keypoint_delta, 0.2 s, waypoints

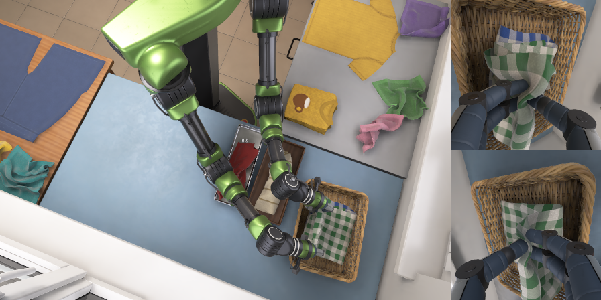R 329 1119 -107, 54 84 -10, -80 55 25, 0, tips 0 -6 142, 12 8 145, -12 8 145. L 375 1120 38, 49 84 -23, 80 -54 -25, 0, tips 0 6 142, 12 -6 144, -12 -7 144. Base. Camera 1268, 1 97 23, 100 -1 0

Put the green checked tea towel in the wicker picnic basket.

R506505499t500512494i500488494m500489495 L506504499500500499500500499t500488494i500511495m500510496 B500500500
